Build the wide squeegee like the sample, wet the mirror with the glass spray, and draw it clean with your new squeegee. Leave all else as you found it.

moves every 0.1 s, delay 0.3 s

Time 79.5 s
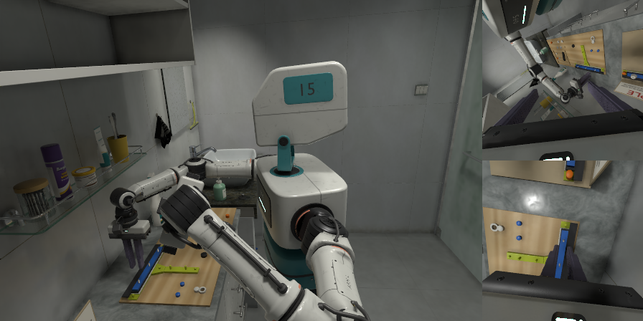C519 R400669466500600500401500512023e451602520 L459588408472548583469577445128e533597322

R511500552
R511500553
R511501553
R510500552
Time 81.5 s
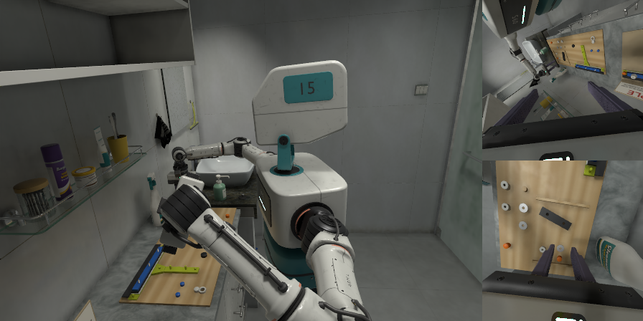C519 R424670575500600499401500512042e497603589 L459588408472548583469577445128e533597322

R501517502
R500511500
R500505499500499500500
hold
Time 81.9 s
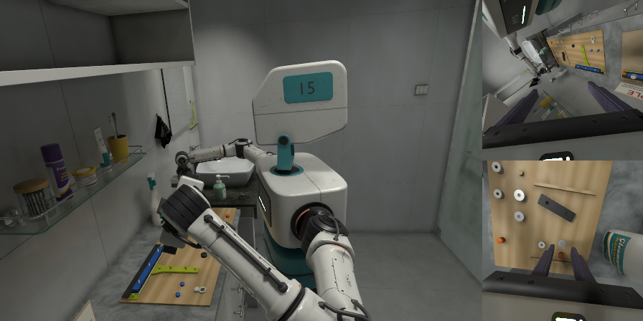C519 R425678580500600500401500512042e499605590 L459588408472548583469577445128e533597322

R500500500500500500500
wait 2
R500503499
R500507499
R500514499
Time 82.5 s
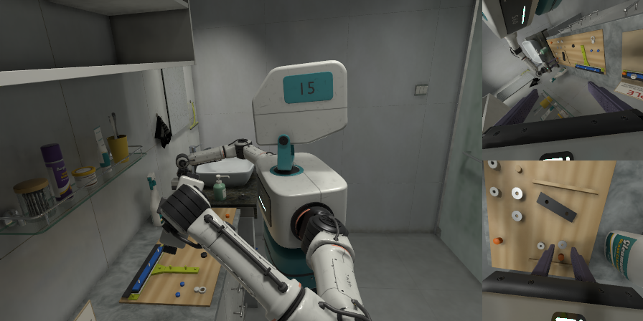C519 R425680580500600500401500511042e499605590 L459588408472548583469577445128e533597322

R501519500
R501518500
R500514500
R500508500
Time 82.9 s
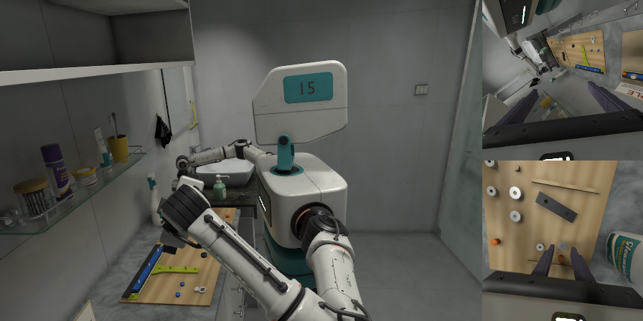C519 R425683579500600500401500511042e499606590 L459588408472548583469577445128e533597322

R500504500
R500502500
hold
hold
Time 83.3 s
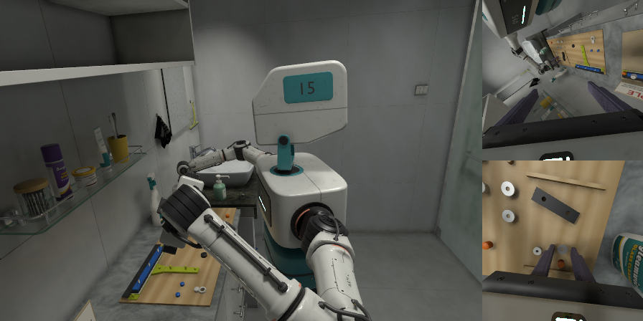C519 R425689579500600500401500511042e498607589 L459588408472548583469577445128e533597322

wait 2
R501501500
R501502500
hold
R500502500
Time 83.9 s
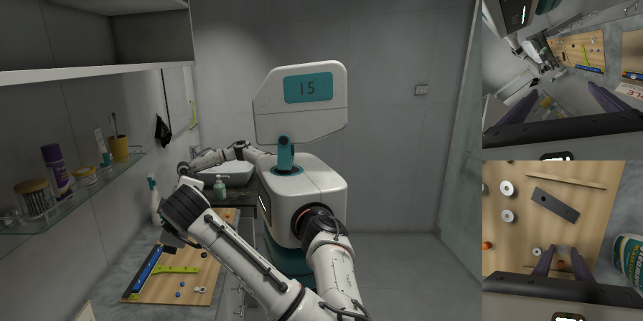C519 R425690579500600500401500511042e498607589 L459588408472548583469577445128e533597322

hold
R500502500
hold
R500502500
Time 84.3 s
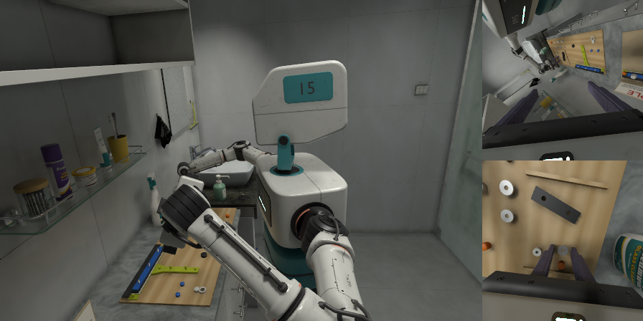C519 R425691579500600500401500511042e498607589 L459588408472548583469577445128e533597322

R500503500
R500504500
hold
R500501500
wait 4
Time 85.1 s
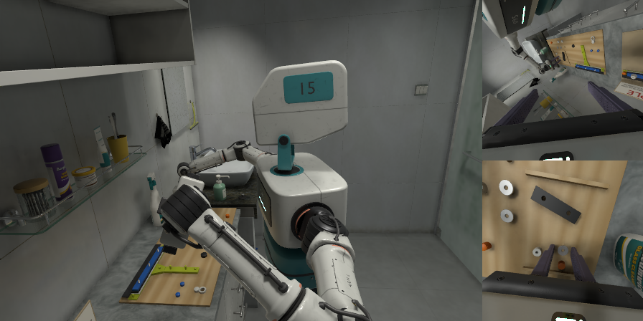C519 R425691579500600500401500511042e498607589 L460588408472548583469577445128e533597322

hold
R499500500
R499500501500500500479
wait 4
R500498500
